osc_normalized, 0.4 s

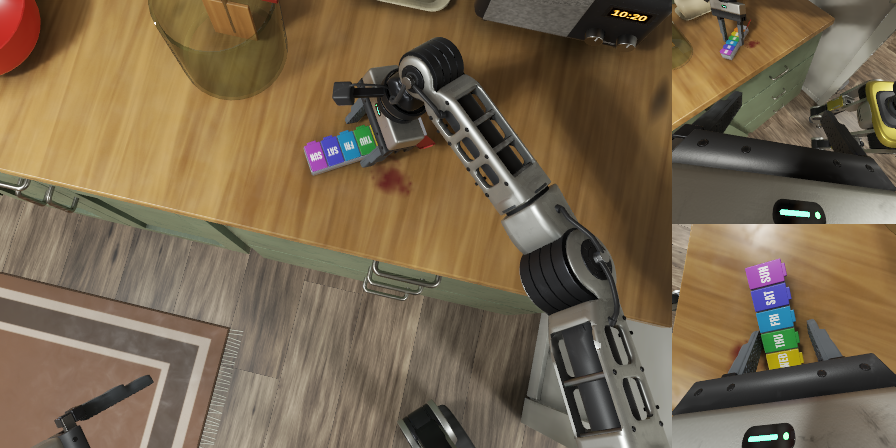R 623 -254 933, 9 38 -92, 97 -23 0, 62. L 401 137 1155, 0 -78 -63, -99 10 -13, 110. Camera 400 -83 1808, 15 -8 -99, -52 -85 -1

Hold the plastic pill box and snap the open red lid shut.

[-0.002, 0.001, 0.018, 0.000, 0.000, 0.000, 0.37, 0.006, -0.026, -0.013, 0.000, 0.000, 0.000, -1.00]
